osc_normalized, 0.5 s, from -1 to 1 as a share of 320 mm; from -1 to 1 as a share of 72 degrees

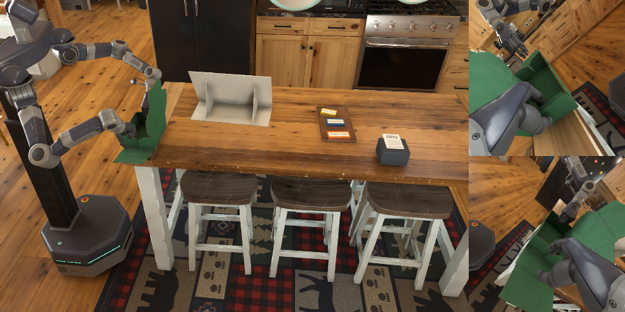R 478 -185 110, 3 2 -100, -1 100 2, 51, tips 21 34 125, 21 102 124, 4 98 126, -10 40 70, -21 39 61. L 486 117 42, 2 -12 -99, 3 99 -11, 3, tips 8 -33 124, 19 -51 123, 6 -51 123, -10 -44 55, -22 -42 51. Base. Camera 1146 -1554 1170, -10 78 -62, 99 11 -2

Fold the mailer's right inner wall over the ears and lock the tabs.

[0.023, -0.372, 0.000, 0.046, 0.005, 0.000, -0.03, 0.000, 0.000, 0.000, 0.003, -0.004, 0.001, 0.000, 0.000, 0.000, 0.000, 0.000, 0.000, 0.000, 0.000, 0.000, 0.000, -0.001, 0.000, 0.000, 0.000, 0.000, 1.00, 0.000, 0.000, 0.000, 0.000, 0.000, 0.000, 0.000, 0.000, 0.000, 0.000, 0.000, 0.000, 0.000, 0.000, 0.000, 0.000, 0.000, 0.000]
